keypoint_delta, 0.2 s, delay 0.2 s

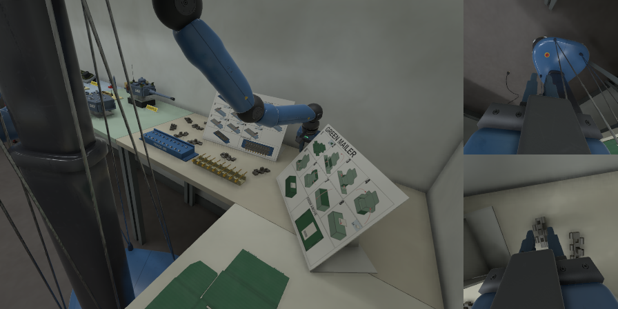R 402 486 962, 18 94 29, 85 0 -52, 28. L -555 459 770, 0 100 0, 100 0 -8, 17. Base. Camera 547, 5 49 87, 100 -9 0

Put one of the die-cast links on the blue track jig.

R496526501500501499501500500 L500500500 B500500500
